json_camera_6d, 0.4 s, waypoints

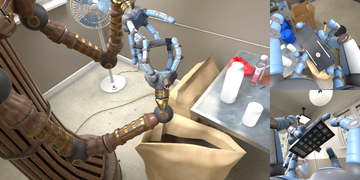R 95 -180 803, -9 -99 -13, 65 -15 74, 130, tips 0 -80 179, 70 0 179, 0 70 179, -100 0 179. L 70 -193 817, 52 81 -27, -64 16 -75, 55, tips 0 37 179, 116 0 177, 1 -37 178, -125 0 174. Camera 933, -11 -71 -69
{"right": {"position": [0.095, -0.180, 0.803], "rotation": [0.753, 0.019, -0.658, 0.653, -0.152, 0.742], "gripper": 0.130, "thumb": [0.000, -0.080, 0.179], "index": [0.070, 0.000, 0.179], "middle": [0.000, 0.070, 0.179], "ring": [-0.100, 0.000, 0.179]}, "left": {"position": [0.070, -0.193, 0.817], "rotation": [0.567, -0.564, -0.600, -0.639, 0.158, -0.753], "gripper": 0.055, "thumb": [0.000, 0.037, 0.179], "index": [0.116, 0.000, 0.177], "middle": [0.001, -0.037, 0.178], "ring": [-0.125, 0.000, 0.174]}}

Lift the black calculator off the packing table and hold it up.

{"right": {"position": [0.095, -0.180, 0.803], "rotation": [0.753, 0.019, -0.658, 0.653, -0.152, 0.742], "gripper": 0.120, "thumb": [0.000, -0.076, 0.179], "index": [0.062, 0.000, 0.179], "middle": [0.000, 0.062, 0.179], "ring": [-0.100, 0.000, 0.179]}, "left": {"position": [0.069, -0.194, 0.817], "rotation": [0.567, -0.564, -0.600, -0.639, 0.159, -0.753], "gripper": 0.040, "thumb": [0.000, 0.006, 0.163], "index": [0.116, 0.000, 0.177], "middle": [0.001, 0.007, 0.149], "ring": [-0.129, 0.000, 0.171]}}
